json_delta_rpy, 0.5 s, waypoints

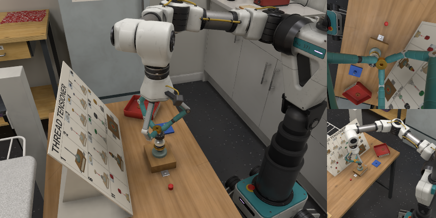R 623 -7 126, 0 0 -100, 95 -31 0, 20, tips 0 -16 166, 14 8 166, -15 9 167. Camera 867 518 640, -36 -73 -58, -90 44 1

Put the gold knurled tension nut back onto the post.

{"arm": {"position": {"x": -13.8, "y": -18.7, "z": 4.2}, "rotation": {"roll": 0.4, "pitch": 0.3, "yaw": 44.9}, "grip": 0.03, "thumb": {"thumb_x": 0.0, "thumb_y": 3.7, "thumb_z": -1.7}, "index": {"index_x": -6.7, "index_y": -3.1, "index_z": -3.0}, "middle": {"middle_x": 6.8, "middle_y": -3.9, "middle_z": -3.1}}}
